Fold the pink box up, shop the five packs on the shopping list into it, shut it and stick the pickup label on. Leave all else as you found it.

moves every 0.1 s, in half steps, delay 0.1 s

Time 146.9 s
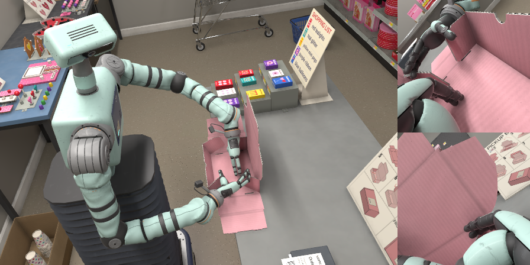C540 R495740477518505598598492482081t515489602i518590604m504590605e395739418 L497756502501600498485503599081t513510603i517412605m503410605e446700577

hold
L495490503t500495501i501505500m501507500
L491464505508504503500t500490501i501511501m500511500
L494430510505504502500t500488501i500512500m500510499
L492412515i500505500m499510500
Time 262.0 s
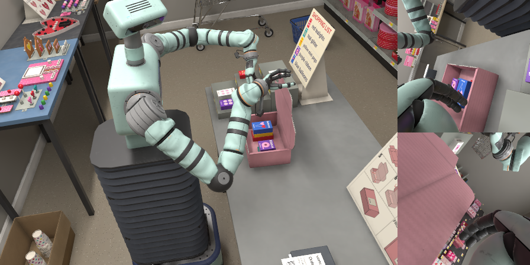C540 R554679529600501505495500600054t512506605i518572606m503572606e482715447 L528723592530594485533505594062t513498605i518424606m503424606e459683649

R505514518 L520484503492532489500
R495516503 L520482503491532487500
R471514497 L520482503493534486500
R448512496 L520484503493534486500
R451512497 L521484505492532489500
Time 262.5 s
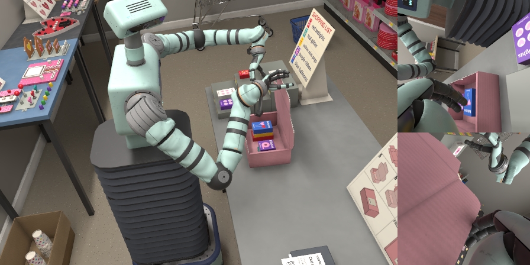C540 R551683532600501505495499600054t512506605i517572606m503572606e481718452 L535719593533588467561507579062t513498605i518424606m503424606e466684643

R462516497 L522484504492532489500
R462524497i502501500 L524486503491532487500
R461532495 L525486505493532486500
R469538496t502500500 L524484503493532486500e542498451
R483544498i506500500m501500500 L525486500491528487500e539520437
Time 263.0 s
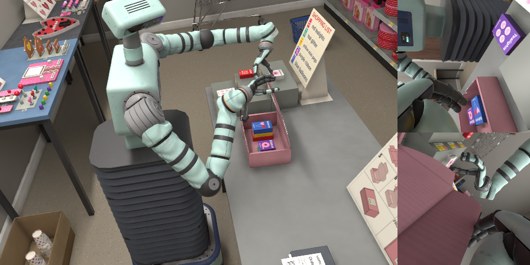C540 R540687532600501506494498600054t510506604i513573605m503572606e473724451 L540715594531581450582504558062t513498605i518424606m503424606e476681634

R495544498t504500500 L520494494484518486500e522530452
R497538499t503500500i505500500 L512498485475508484500
R493536499t501500500i505500500 L500498479472500481500
R490536498t499500500 L494498476470494482500
R483530498t499500500 L493500474469492485500
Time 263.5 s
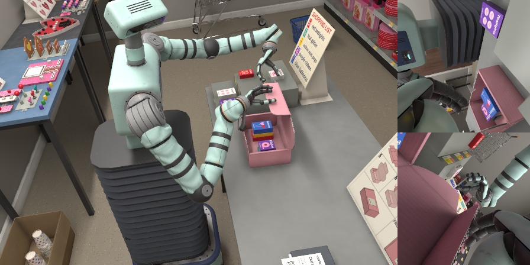C540 R537698532600501505495499600054t514506604i519573605m504573606e465729450 L545713590536562430589500545062t513498605i518424606m503424606e480689625

R480522497 L497502477473492487500
R490520498 L499502480478492489500
R502524499 L498500488485494492500
R510524497i501500500 L499500494491498496500
R512522498
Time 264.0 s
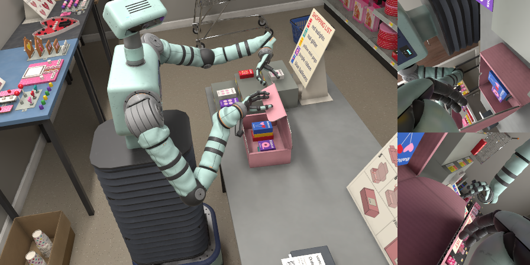C540 R534704532600501505495499600054t513506604i519572605m504573606e459732449 L544713585546544423586500551062t513498605i518424606m503424606e475700624

R508514498
R501504497i502501501
R485486490i501501501
R473470478
R470466457
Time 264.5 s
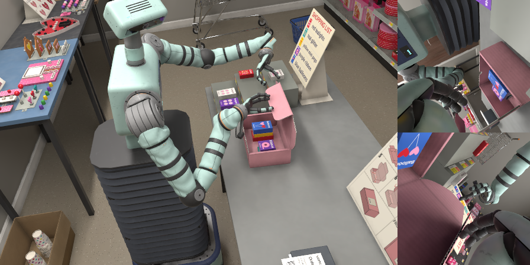C540 R534705530600501505495499600055t513506604i519575606m504573606e458732448 L545714585546542422586500551062t513498605i518424606m503424606e474700624

R475470432i500498500 L496496497
R486480410i500497500
R498490397
R502496393i499498500
R503498394
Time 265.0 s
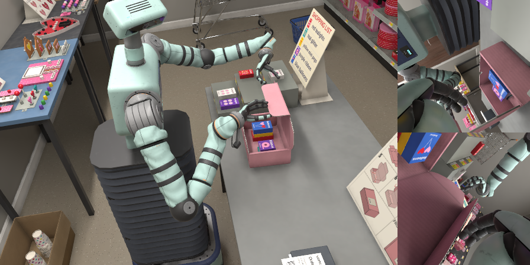C540 R530700509600501506494500600054t513506604i519573606m504573606e453724428 L545713585546542422586500551062t513498605i518424606m503424606e474700624

R508502399499494503500
R515508408496486509500
R522514434494478514500
R528518458493474517500
R532518467491472518500i500501500
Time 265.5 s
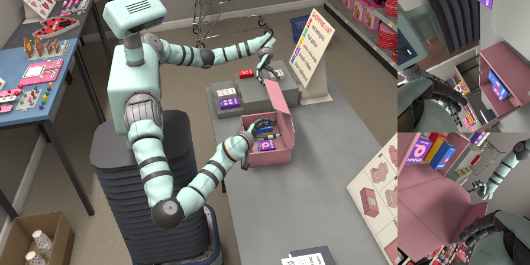C540 R534703487598510519481502598054t513506604i518572606m504573606e447697402 L544713585546543422586500551062t513498605i518424606m503424606e474700624

R533516469492472520500
R533514464492474520500
R533514460492474520500
R530516462492472520500
R528520467491470521500
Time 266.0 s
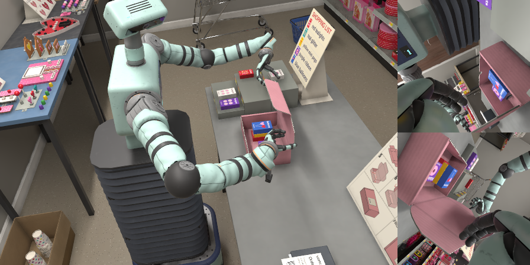C540 R544709478587528541456502590054t513506604i518573606m504572606e462663400 L545714585546543422586500551062t513498605i518424606m503424606e474700624

R526518473491468521500
R526514480491468518500
R516508496495468512500
R507502510498466505500
R502498517498464501500
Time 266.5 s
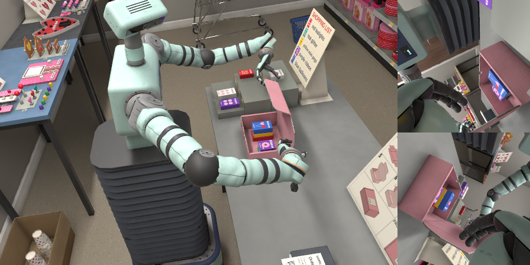C540 R550714473566542563431499572054t513506604i518573606m504572606e475661407 L545714585546543422586500551062t513498605i518424606m503424606e474700624

R500498521498466501500
R500498521500468500500
R501496520500470500500
R501496515500476500500
R499496512500482500500
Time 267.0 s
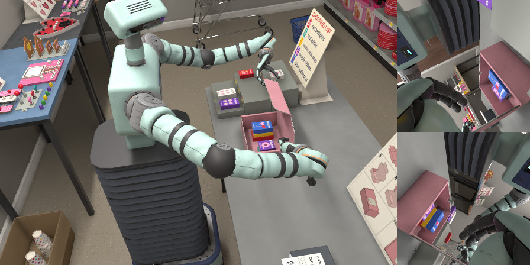C540 R550714478543543579412499548054t513506604i518573606m504572606e486665416 L545714585546543422586500551062t513498605i518424606m503424606e474700624

hold
hold
hold
hold
hold
R496498502
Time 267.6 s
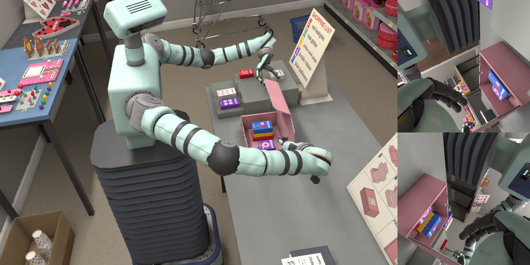C540 R550714479538543582410499543054t513506604i518573606m504572606e489666419 L545713585546543422586500551062t513498605i518424606m503424606e474700624

Re505496506
R496498502
hold
hold
R500496509t500503500i500499500m500497500 L501496493t500498500i500502500m500502500
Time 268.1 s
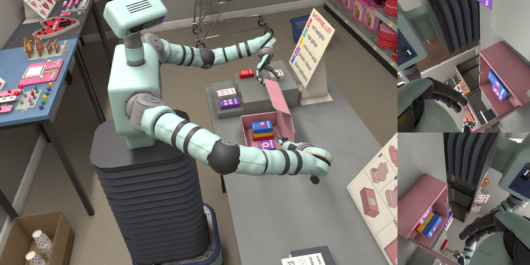C540 R550714479539543582410499543054t513506604i518573606m504572606e489665419 L545714585546543422586500551062t513498605i518424606m503424606e474700624

R500494518499498498500t500505500i500497500m500495500 L504496486t500496500i500504500m500505500
R501494520t500505500m500495500 L505496484500502500500t500496500i500504500
R500494521t500505500i500496500m500495500 L504496482t500496500i500504500m500505500
R499496528t500504500i500496500m500495500 L500496475t500496500i500504500m500505500
R498496535t500504500i500496500m500494500 L498496467t500496500i500504500m500505500
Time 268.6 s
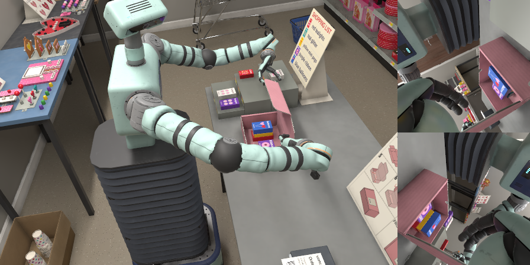C540 R550713484538543582409500542044t513512605i518569606m504566606e490665421 L546713580545543421587500550052t513494605i518429605m503429606e476700622

R495496537t500504500i500495500m500494500 L497496463t500496500i500505500m500506500
R494498535t500504500i500495500m500494500 L497498465t500496500i500505500m500506500
R496498522t500504500i500494500m500494500 L498496479497500499500t500496500i500505500m500506500
R497496508502500499500t500504500i500494500m500494500 Lt500496500i500505500m500506500
Rt499504500i500493500m500494500 Lt500496500i500505500m500506500
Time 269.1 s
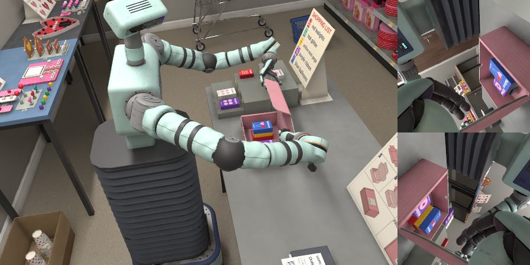C540 R550714492538543582409500542030t513517605i518561606m504557606e492666423 L546713573545542421587500550039t513488605i518436606m503438606e476702618

R496496500500502500500t499504500i500493500m500494500 L496498500500498500500t500496500i500506500m500506500
R489498501500514500500t500504500i500493500m500494500 L488498499500486500500t500495500i500506500m500506500
R481498503499526498500t500505500i500493500m500494500 L481498499500474500500t500495500i500506500m500506500
R475496504499532498500t500505500i500493500m500494500 L475498495500468500500t500495500i500506500m500506500
R473496505500532500500t500505500i500493500m500494500 L472498494500468500500t499495500i500506500m500506500
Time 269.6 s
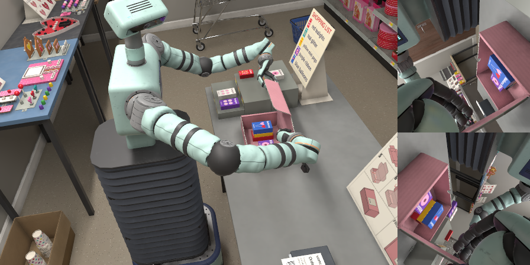C540 R548714492549542576416501554014t513523605i518551606m504548606e488665418 L545714572555542428579500561023t513482605i518444606m503447606e471708619

R472496508500532500500t500499499i500493499m500494499 L473498492500468500500t499494500i500506500m500506500
R474498511500532500500t500506498i500494498m500497498 L476500488499466498500t499500500i500506500m500506500
R473498514502532499500t502519494i499490495m500494496 L475500486499468498500i500506499m500507499
R473498517502532499500t503531488i499486492m500492495 L475500484498468501500i500507500m500501499
R474498520500534500500t503531487i499486492m500490494 L475500479498468501500t501498499i500506500
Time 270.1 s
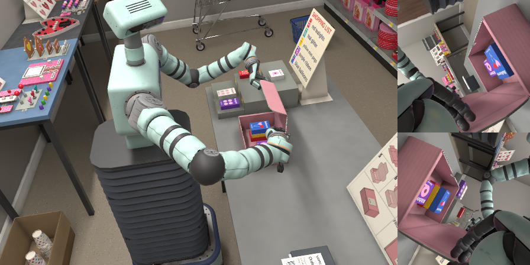C540 R542714494570542558436500577002t513527603i517540603m504545605e478663409 L539714570575542449556500583016t512483605i518453605m503456606e456721619

R477498521500534500500t503525488m501489494 L476500476500468500500t502483497i499506497m500504498
R479498525500532500500t503525488i500487493 L480500474499468498500t503471492i499512493m501509496e465536460
R481498528500532500500m501492496 L484500470499468498500t504465487i499515490m501512494e468536451
R485500531500532500500i499485492 L488500468500466500500t503473489i499511493m501513493e471528450
R487500532502530499500 L490500469500468500500i499512493m499513493e477520460
